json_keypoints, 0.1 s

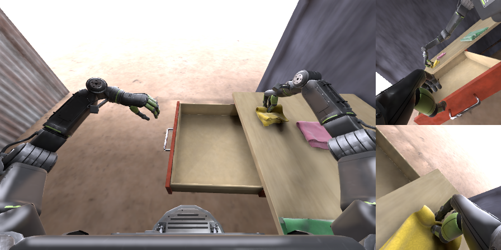R 623 -429 820, -14 -3 -99, 97 20 -14, 6, tips 14 25 124, 21 46 124, 7 46 125, -13 48 122, -28 49 110. L 498 164 879, -1 -44 -90, 3 90 -44, 31, tips 15 -24 124, 21 -70 125, 4 -70 125, -12 -70 121, -28 -72 110. Base. Head 0 49. Camera 99 0 1277, 66 0 -75, 0 -100 0
{"right": {"points": [639.4, -425.1, 938.5, 610.2, -431.4, 821.6, 635.6, -426.1, 817.9], "thumb": [14.0, 24.9, 124.0], "index": [21.1, 46.2, 124.3], "middle": [7.0, 45.9, 124.7], "ring": [-13.0, 47.6, 122.1], "little": [-27.8, 49.0, 109.6]}, "left": {"points": [499.4, 216.0, 987.0, 499.0, 186.7, 867.9, 497.3, 140.7, 890.2], "thumb": [14.9, -23.7, 124.5], "index": [20.8, -69.8, 125.2], "middle": [3.9, -70.1, 125.2], "ring": [-12.4, -70.2, 121.4], "little": [-27.7, -72.5, 109.5]}, "base": [0.0, 0.0, 0.000], "head": [0.000, 0.850]}

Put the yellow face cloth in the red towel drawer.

{"right": {"points": [636.0, -425.6, 942.2, 610.1, -431.1, 824.7, 629.5, -427.0, 822.0], "thumb": [19.0, 61.3, 110.0], "index": [19.0, 29.0, 115.9], "middle": [4.8, 37.4, 119.7], "ring": [-12.8, 46.8, 121.7], "little": [-27.7, 49.8, 109.6]}, "left": {"points": [500.3, 215.3, 986.7, 499.9, 186.3, 867.5, 498.2, 139.9, 889.9], "thumb": [14.8, -23.7, 124.7], "index": [20.5, -70.1, 125.8], "middle": [3.9, -69.9, 125.1], "ring": [-12.5, -69.7, 121.9], "little": [-27.8, -72.6, 109.5]}, "base": [-0.1, 0.0, 0.000]}
